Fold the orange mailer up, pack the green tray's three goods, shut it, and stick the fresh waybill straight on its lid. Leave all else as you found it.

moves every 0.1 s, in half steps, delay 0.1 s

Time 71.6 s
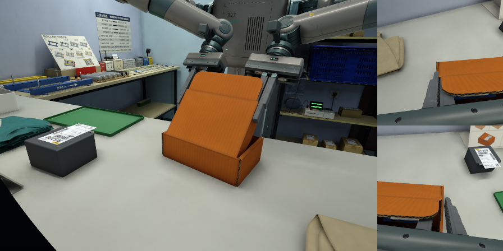C523 R500547400459576449424503565022e450461439 L539546366458573446418496557002e641472370

R536478560532496481500
R506476570527508472500
R466476571521524465500
R422464537519552454500e378492623
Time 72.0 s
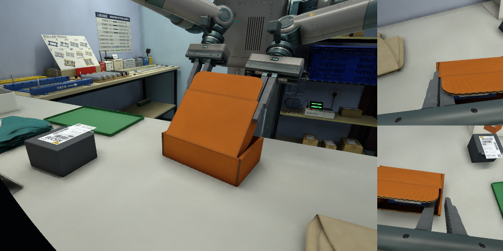C523 R503543410469587462424501565022e442457446 L540546366458573447419495558002e642472370

R397452492523576445500e380494634 L498504506
R399452441529592441500
R416460409534598443500
R447482392538598451500
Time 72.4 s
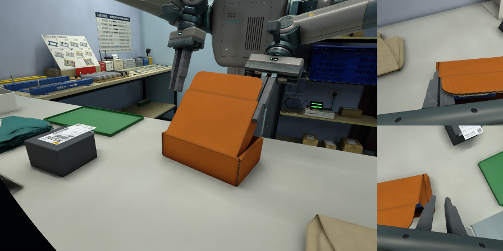C523 R488537408485598484458508590022e427457463 L539546367458573446419496558002e642472370

R473502387540596460500
R497522393543594468540
R517538406549590475540
R535550421554586479540
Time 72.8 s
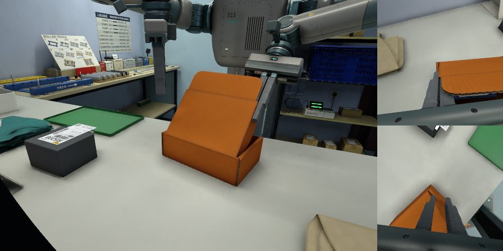C523 R483536392505600508505492600037e431462456 L539546367458573447419496558002e641472370

R551554450559580483540
R560552480564572486540
R554548505556550486525
R542540519541526485500
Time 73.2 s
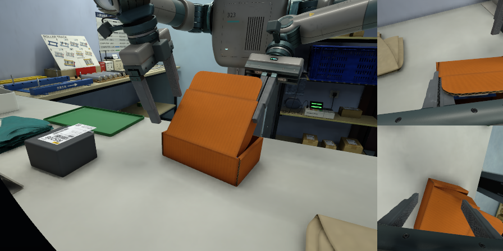C523 R490544381526591533546458579104e446473440 L539546367458573447419496558002e641472370

R526528521524510488500
R515518517514502493500 L498506504503500499520
R507508509506500496500
R504504506 L499504502
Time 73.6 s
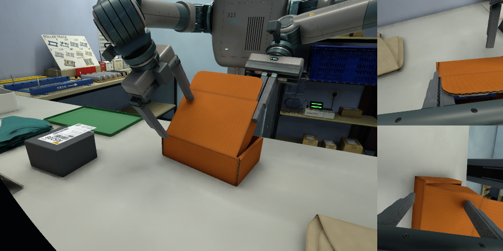C523 R495550384537580547550440563120e453482435 L539547367458574447419495558022e641472369

hold
L503496503501500498500
L513492516504506491500
L526486530508510482500e503454503
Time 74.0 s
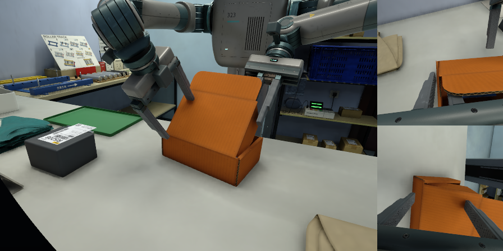C523 R495550384538580547549439562120e454483435 L540547367459575448419495558022e642472370

L537482546517512475500
L543478559527508472500
L529476586544506473500
L512472613558508474500
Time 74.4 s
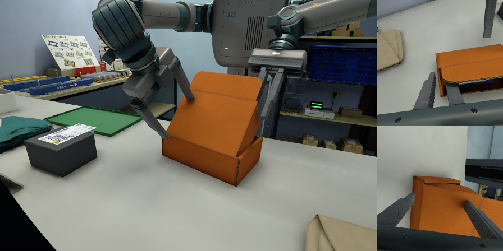C523 R496550384538580547549439562120e454483435 L545544374466584458422500562022e642462371

L488470629570508477500
L469466632576508479478e448464500
L451464625579504481500
L435460614579502481500
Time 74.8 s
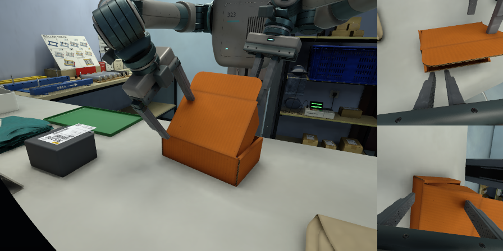C523 R496550384538580547549440562120e454483435 L544540393477597493423486563001e636455371

R505508509503500497500 L425458603580500479500
R509518515510500491500 L419456590580498479500
R514528519516500487500 L416452573578496478500
R515530521516500487500 L418448552575494477500
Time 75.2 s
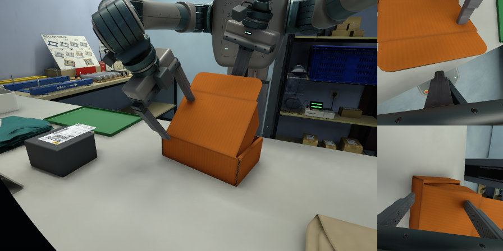C523 R496551385539578549548437561120e454484435 L534535408487594531421472554000e624458369

R510522517513500490500 L439458533554494484500
R506512511 L464474518532496491500
L487488510514498497500
hold
